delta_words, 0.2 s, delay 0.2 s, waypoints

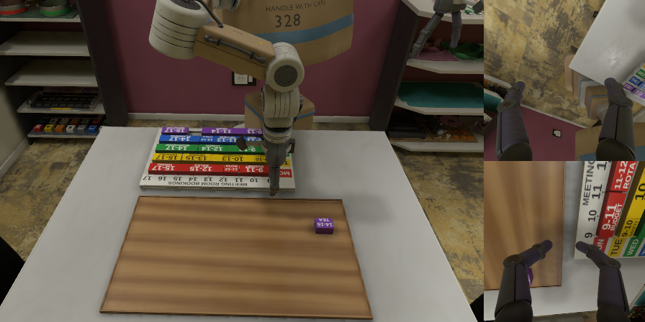R 76 597 659, 0 100 9, 3 -9 100, 37, tips 0 -28 146, 0 26 146. L 503 370 929, 0 100 0, -88 0 -48, 126, tips 0 75 146, 0 -74 147. Base. Camera 661, 0 63 78, 100 0 0

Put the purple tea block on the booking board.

R right 44 down 1 near 38 tipnear 2 close 1t500501500i500500500 L left 1 tipaway 0 B500500500
